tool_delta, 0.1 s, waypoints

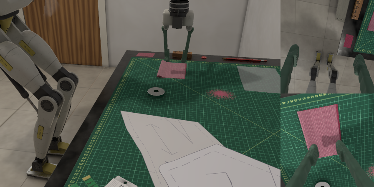R 126 360 906, 0 100 0, 98 0 -18, 40. L 66 171 1206, 0 100 0, -17 0 -99, 124. Camera 423, 0 49 87, 100 0 0

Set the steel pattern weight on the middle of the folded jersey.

R457488490501501499511 L500500500
